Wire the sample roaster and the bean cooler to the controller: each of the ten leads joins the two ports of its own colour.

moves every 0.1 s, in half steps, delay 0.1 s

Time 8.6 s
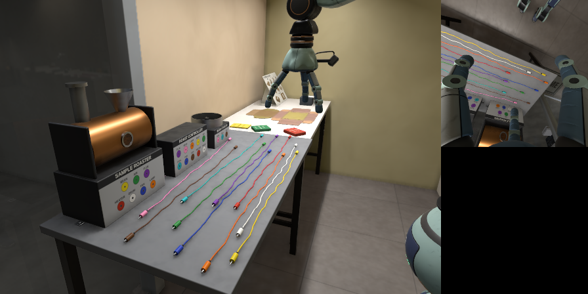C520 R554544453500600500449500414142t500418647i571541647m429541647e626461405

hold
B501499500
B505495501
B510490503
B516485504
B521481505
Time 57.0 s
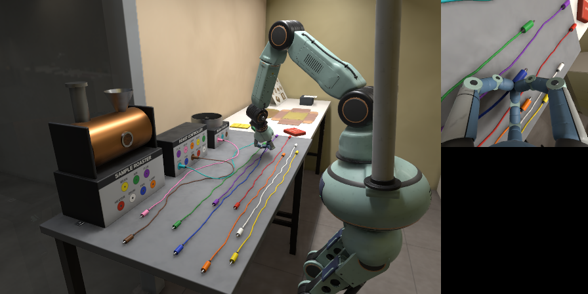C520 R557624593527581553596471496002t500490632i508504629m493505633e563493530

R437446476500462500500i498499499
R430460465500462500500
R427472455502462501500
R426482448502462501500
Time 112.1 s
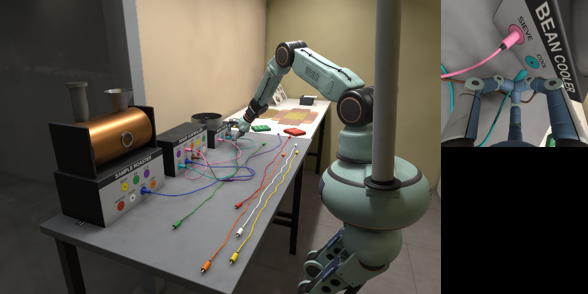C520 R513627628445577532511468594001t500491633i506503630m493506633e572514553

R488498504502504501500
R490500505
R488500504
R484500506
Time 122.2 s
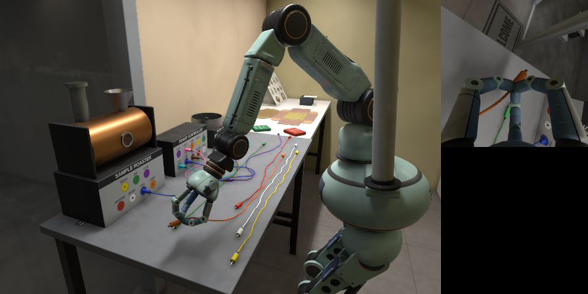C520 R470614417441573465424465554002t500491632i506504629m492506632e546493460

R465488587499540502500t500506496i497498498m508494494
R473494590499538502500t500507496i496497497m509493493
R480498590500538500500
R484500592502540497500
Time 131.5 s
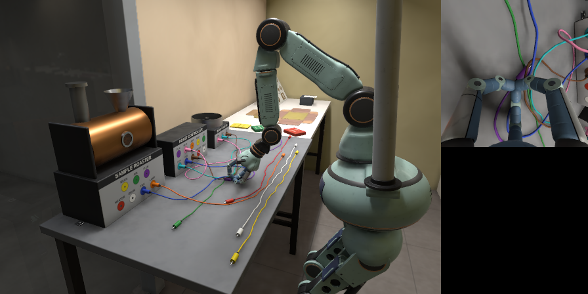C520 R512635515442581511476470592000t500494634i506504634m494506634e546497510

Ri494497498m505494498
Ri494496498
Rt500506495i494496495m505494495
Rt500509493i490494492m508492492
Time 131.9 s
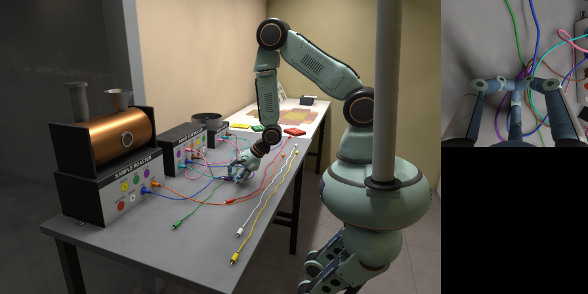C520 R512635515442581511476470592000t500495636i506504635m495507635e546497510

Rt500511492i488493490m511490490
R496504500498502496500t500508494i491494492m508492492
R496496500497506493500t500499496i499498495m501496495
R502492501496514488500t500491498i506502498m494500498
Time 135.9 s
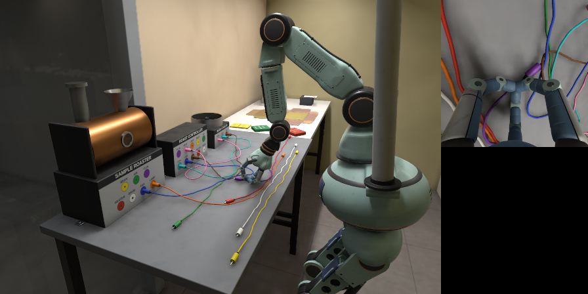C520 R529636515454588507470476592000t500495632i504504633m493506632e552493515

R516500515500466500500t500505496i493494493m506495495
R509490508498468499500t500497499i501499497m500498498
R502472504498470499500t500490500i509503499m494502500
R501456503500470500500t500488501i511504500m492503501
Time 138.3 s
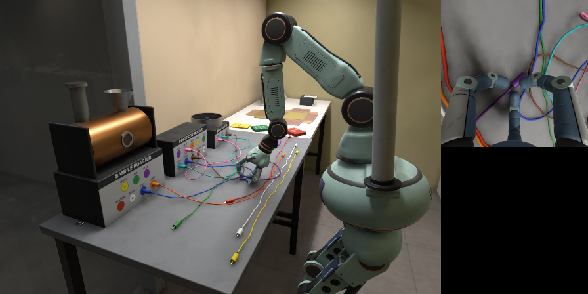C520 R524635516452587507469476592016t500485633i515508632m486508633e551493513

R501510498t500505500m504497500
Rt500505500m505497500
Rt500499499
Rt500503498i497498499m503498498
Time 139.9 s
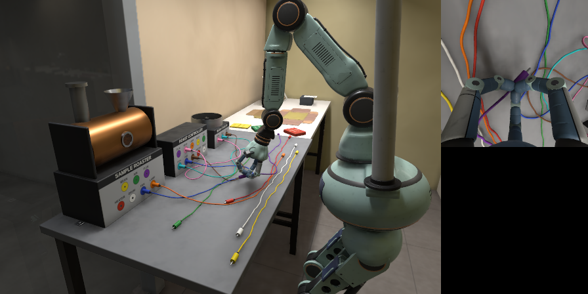C520 R523625506463593500454482587001t500492633i507504629m493507633e560480502

R489482484
R496494495
R498498499
hold
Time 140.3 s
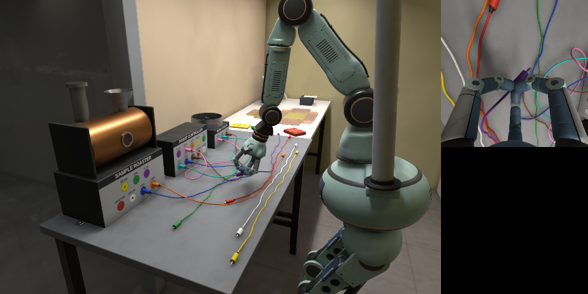C520 R521623504463593500454482587001t500492633i507504629m493506633e561479500

hold
R499480502502500504500
R493458503503502509500
R479438503506506516500
R461430506509512520500
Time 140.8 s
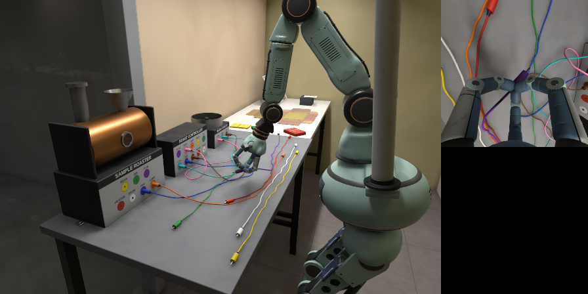C520 R520617505458591502456478587001t500492633i507504629m493506633e568473497

R436434507509514523500
R419446505508514522500
R406458499506512520500
R401470491505512518500
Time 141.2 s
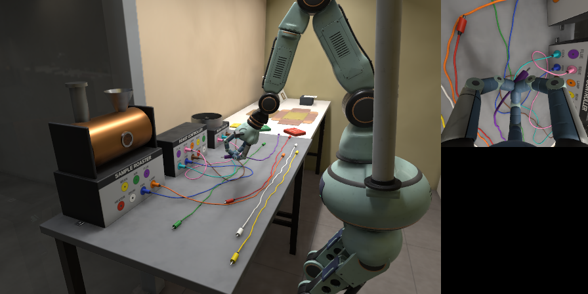C520 R505603506446583512469467589001t500492633i507504629m493506633e572470492

R399480483504512517500
R400486474503512514500
R404492464502512511500t500506496i497499499m508493494
R403496454501512510500i498499499m507493494
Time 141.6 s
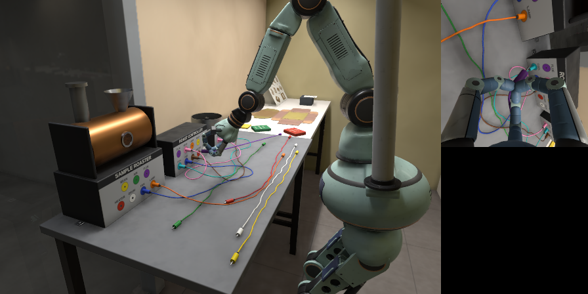C520 R484599502439576519481461590001t500492632i507504629m493507633e563475487

R407504445498512506500t500506496m507492493
R416510439497510505500t500507496i496498498m508492493
R423520431496510502500m508492492
R429528433494512498500t500507495
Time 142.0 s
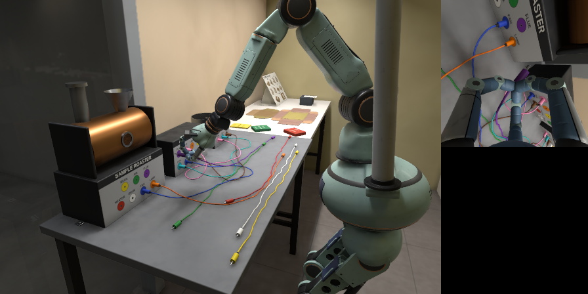C520 R467600491437574524489461592001t500492632i507504629m494507633e555481482

R432542440492516497500t500505496i498499499m506493494
R435550456492516495500t500506496m507492494
R446544480491516496500i497498498m508492493
R461530498491516499500t500507495i496498497
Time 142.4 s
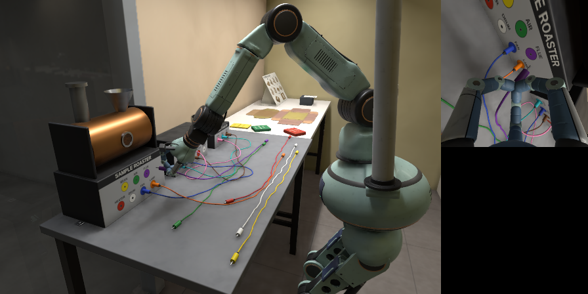C520 R452609479443577527498466594001t500493633i507504629m494507633e543493474

R477514506t500506496i497498498
R487504506i498499499m506493494
hold
hold
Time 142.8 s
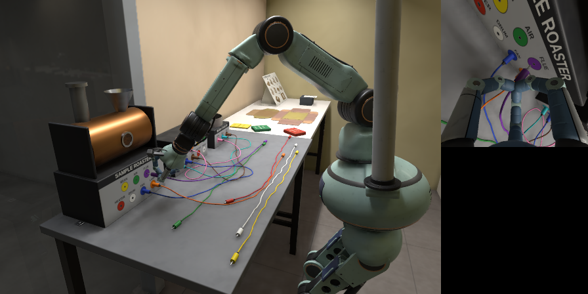C520 R446613479445579528504470595001t500493633i507504629m494507633e539499473

Rt500505497
R499500502
hold
R500500500
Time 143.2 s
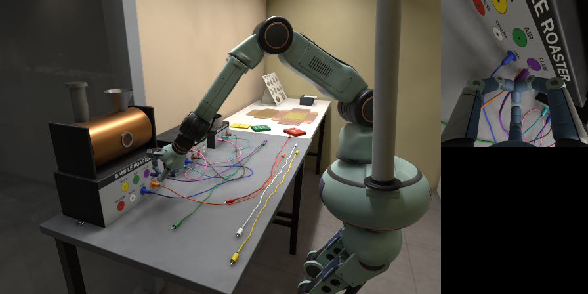C520 R446613479445579528504469595001t500493633i507504630m494507633e539499474

hold
hold
R497498501499510494500
R494498501495518490500
R493498500494520487500
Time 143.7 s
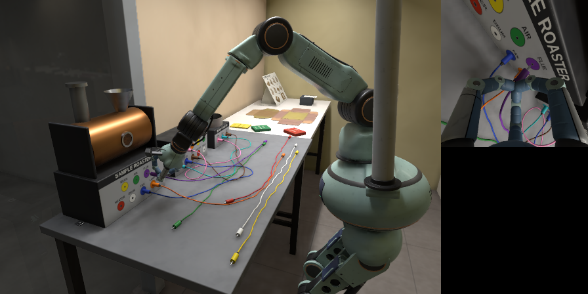C520 R446613479450581530509471595001t500493633i507504630m494507633e538500473

R493500500494518487500
R493500500495512492500
R493500503
R491500506
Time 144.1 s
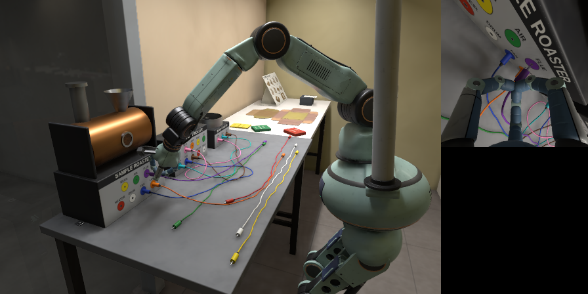C520 R444613479458585532516473595001t500493633i507504630m494507633e536503472

R488500507
R486500507503500507500
R481498507507500512500
R477498509505500510500t500507496i496498498m508492493
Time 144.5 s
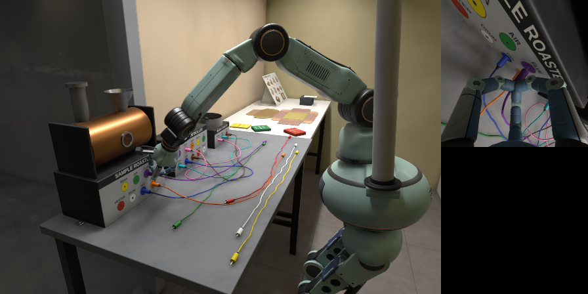C520 R442613481455583534517471594001t500492633i507504630m493507633e536504472

R474498512503500507500t500507495i496498497m509492492
R475500513t500508494i496498497
R479500510501500503500m511492492
R490498505
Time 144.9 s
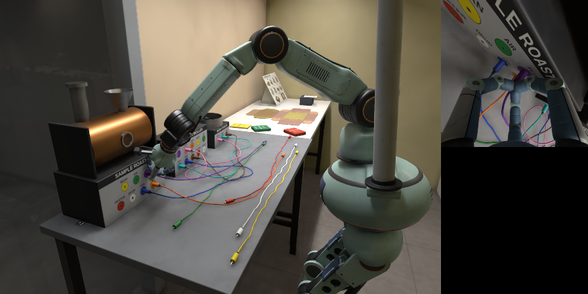C520 R440613481453581535518471594001t500492633i506504629m492506633e535505472

R500498500
R504498498
R507498497
hold
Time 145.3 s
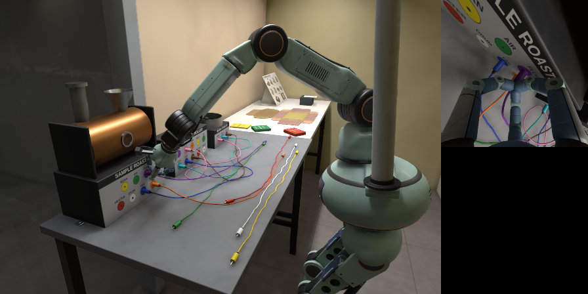C520 R441613481452581535518471594001t500492633i507504630m494507634e535504472

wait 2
Rt500506495m507492492
Rt500500498i501501500m501496496
Rt500492499i506504502m493501498
Rt500490500i508505503m491502499
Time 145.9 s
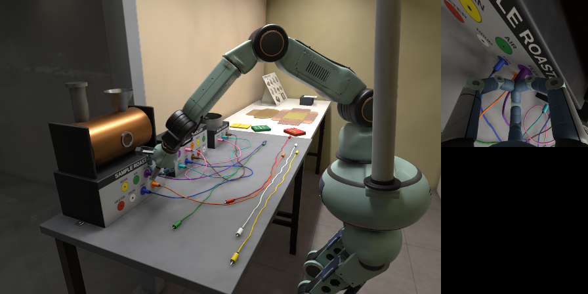C520 R441613481452581535519471594003t500490632i509505630m493506632e536504472

Rt500491501m490503501
Rt500496501m495502501
Rt500499500
hold
hold
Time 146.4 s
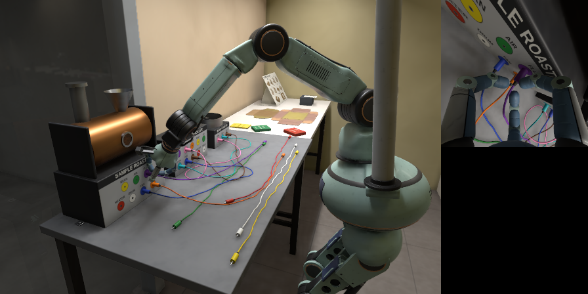C520 R441613481452581535518471594020t500482633i515509633m484509633e536504472

hold
R505492496
R514476490500498500500
R527458484492496502500
R544444480480496506500
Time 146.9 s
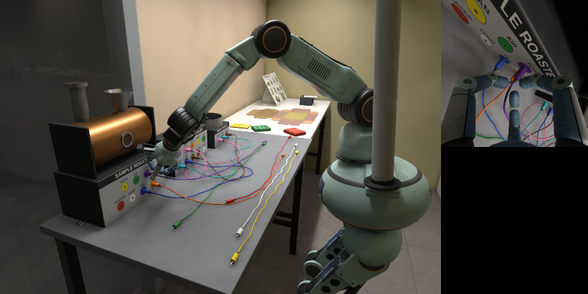C520 R443609479452581534517471594020t500482633i515509633m484509633e537502472

R560442481471498508500
R576448485466498504500
R591466492464500501500
R600484500462504500500
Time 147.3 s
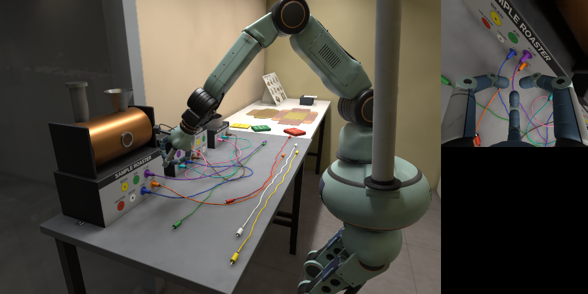C520 R459597475447584512517496599020t500482633i515509633m484509633e554482478

R603504507463508498500
R599516509464510496500
R594526508466512494500
R593532507465514492500
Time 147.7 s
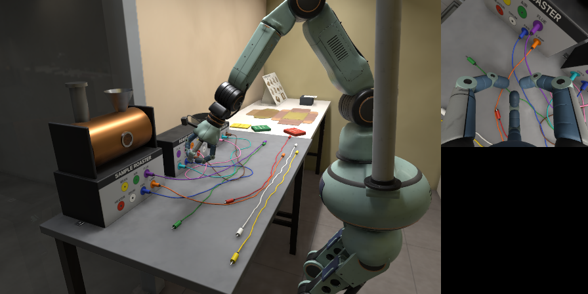C520 R478598477449586496522518596020t500482633i515509633m484509633e562475483

R587534509466516490500
R580536509469518489500
R576536508470518491500
R571536508470520491500
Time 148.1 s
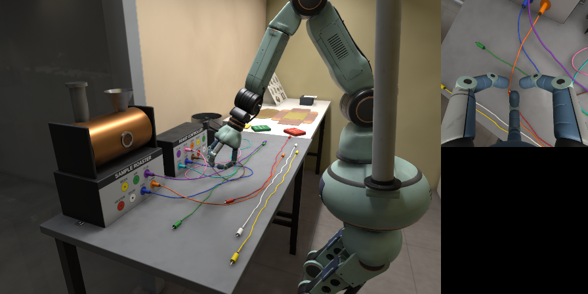C520 R498606479453586480538541583020t500482633i515509633m484509633e566473489

R566536509472520492500
R561538508472522492500
R558542506473522490500
R552546505473522490500
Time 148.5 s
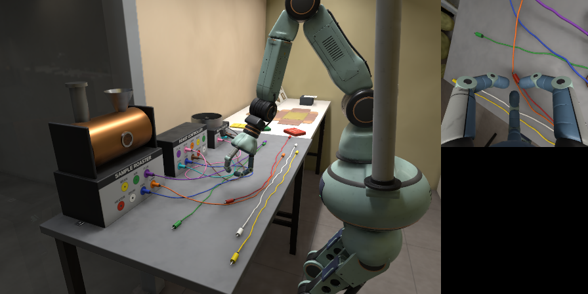C520 R510612480454584471551552568020t500482633i515509633m484509633e564475494

R539544502479518491500
R522538500483514494500
R507528497488508497500
R502516497494504498500
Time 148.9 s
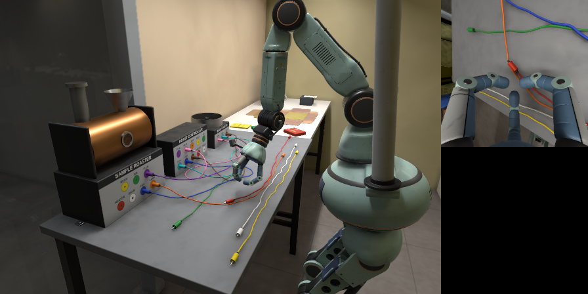C520 R517622480454581463562559552020t500482633i515509633m484509633e555484501

R501506498498502499500
hold
hold
hold
R485526483500502500500t500497500i503502500m497502500
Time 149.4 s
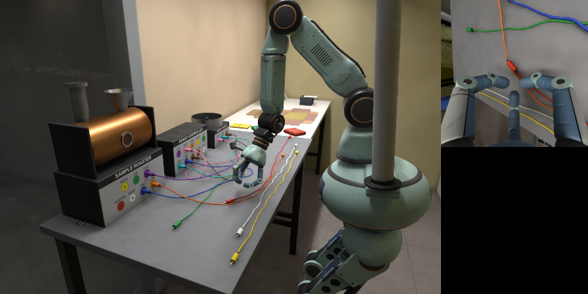C520 R517622480454581463563559551020t500482633i515509633m484509633e555485501

R472550466
R472556466500502500500
R479542477
R490530489
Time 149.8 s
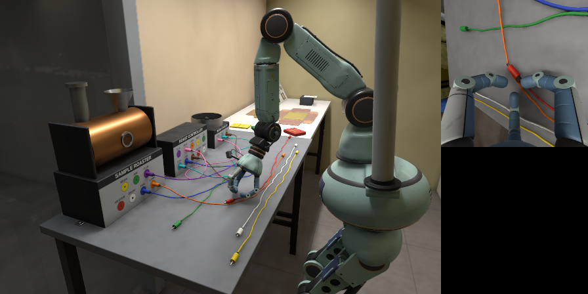C520 R512632474454581464564559550026t500479633i518510633m482510633e544494498

R498520499t500506500i496497500m505497500
R499512502
R498506503t500505500i496498500
R495506504t500504500i495499500m505499500
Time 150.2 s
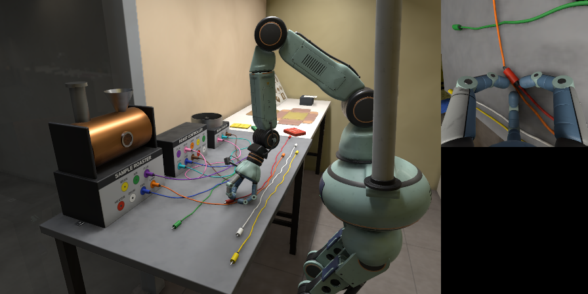C520 R512635473454581464564559550017t500484633i515507632m485507633e542497498

R495506504t500501500i495499500m505499500
R498508503t500498500m505499500
R499508502i500501500m505499500
Rm505499500
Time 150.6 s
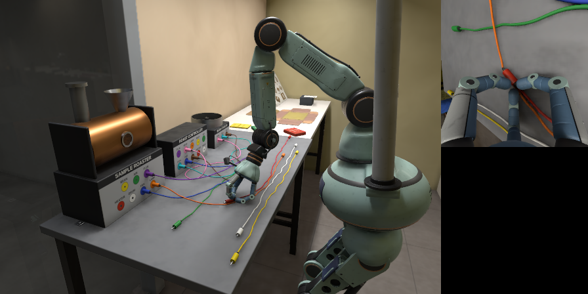C520 R511636474454581464564559550011t500484632i511505632m489504632e542497499

Rm505499501
Rm505499500
Rm505499500
Rt500501500i500502501m502501499
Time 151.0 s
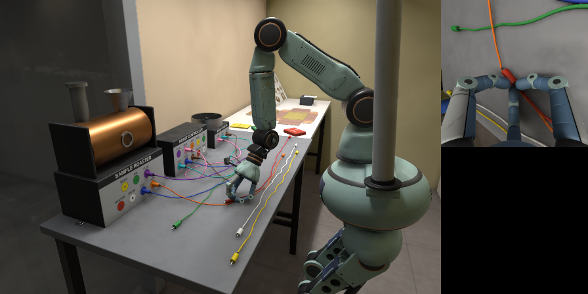C520 R511636474454581464564559550008t500483632i511505631m493502633e542497499

R498504499t500504499i496500499m505499496
R496486500499500502500
R492464502501502503500i496499498
R481442504498510496500t500503498i494498497m507497495
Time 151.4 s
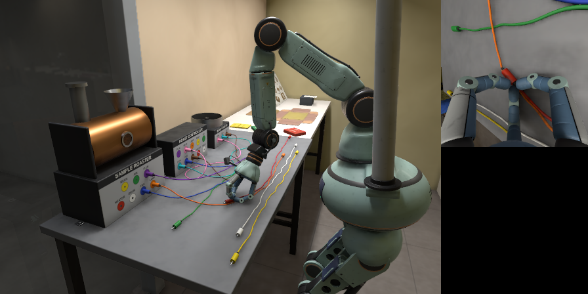C520 R511634474453581464563559550006t500486631i511505632m494502633e544494498

R466430504497520486500t500503499i493498497m508497495
R445430500497526482500t500503499i493497496m508496494
R426438493501530484500t500503499i492497495m509496493
R410452480506532487500t500503499i491497495m510496493
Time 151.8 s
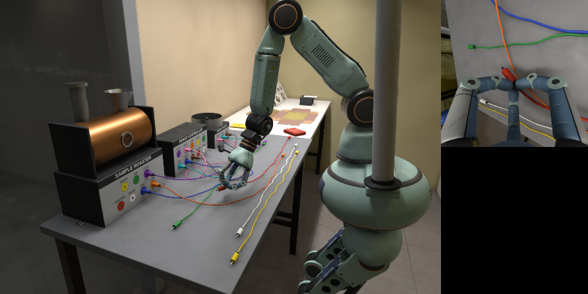C520 R501620475455584471575553539003t500489630i511504632m494501633e555482491

R405464467508532491500i490497494m511496492
R404476457507532493500t500503498
R404486450508534495500t500504498m512496492
R405496444506534499500i490497494
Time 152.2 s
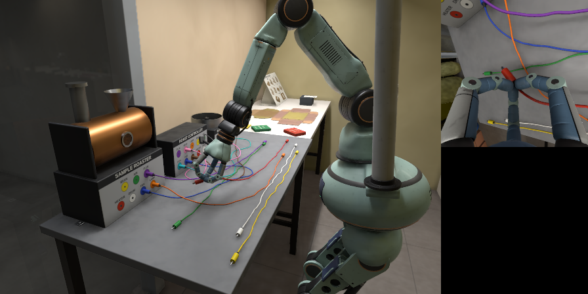C520 R484613469456588484585547524003t500489630i511503632m494501633e554481483

R404500438505532503500
R406506439504532505500i489497494
R406514442505532508500
R406524447502534511500t500504498m512495491
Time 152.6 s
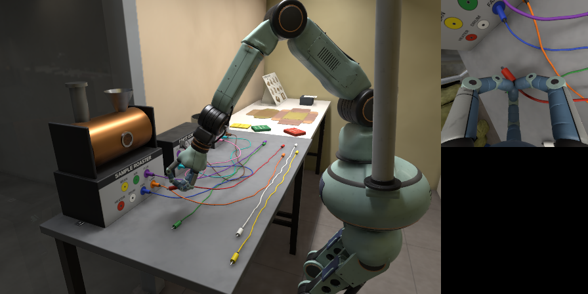C520 R462614455453588501588547503002t500489631i511503632m495501633e544493469

R403532452501534513500i489497493
R406540468502532516500
R412548481500530519500
R431542496498526518500
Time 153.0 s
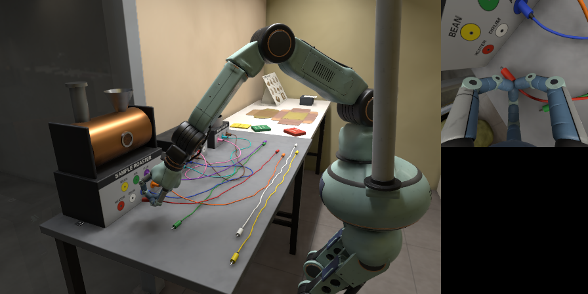C520 R441622446447583515582555482002t500490631i510503633m494501634e534512459

R451532506500520514500
R472516510500512507500
R486506507501504503500
hold
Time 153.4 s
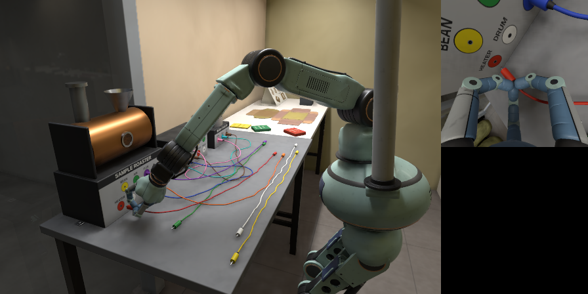C520 R432627447443579522574561472002t500490631i510503633m494501634e530520457

R499502502
hold
hold
hold
R491500503499496502500
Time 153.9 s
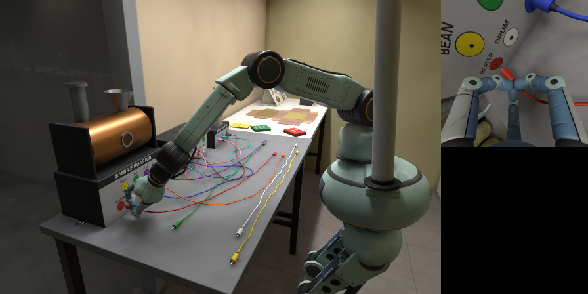C520 R432627447443579522574561472002t500490631i510503633m494501634e530521457

R481500507499492502500
R480500509500492500500
R484500506
R486500507
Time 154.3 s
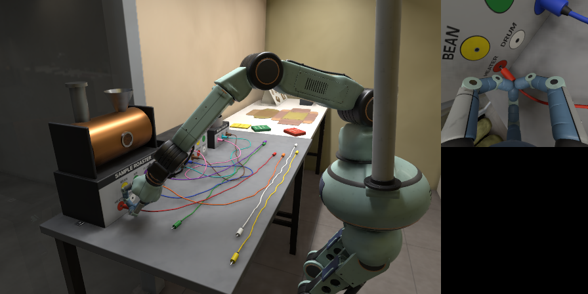C520 R428627449441579519575562476002t500490631i510503633m494501634e529522459

R482500510
R479500510
R479500510t500504498
R482500510m513494491
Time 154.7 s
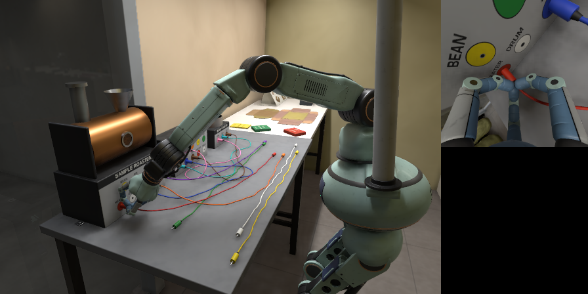C520 R426627449442579519575561476002t500491630i510505633m494503634e528525459

hold
R495500504i489493493
R504500500
R508500498
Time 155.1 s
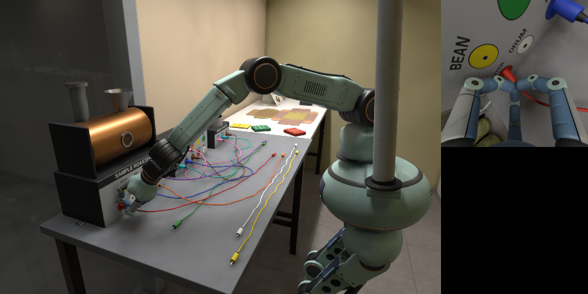C520 R426627449441579519575561476001t500492630i510506633m494503634e528524459

R508500498t500503498m514493490
Ri489495492
Rt500502498i491497494m511495492
Rt500502499i492498495m510496493
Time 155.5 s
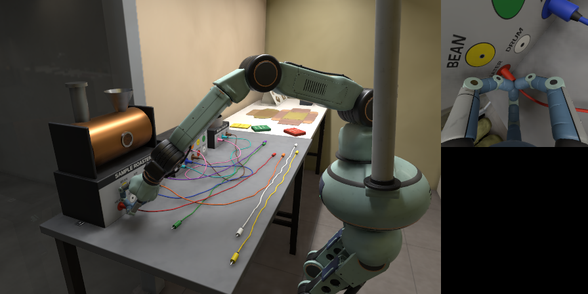C520 R427627449441579519575562476001t500490632i510503633m495501635e529523459

Rm511496493
Rt500503498i491498494
Rt500500499i495500496m506499494
Rt500496500i501503498m497504497
Rt500493501i505506499m491508498
Rt500493501i506506500m490508499
Rt500496501
hold
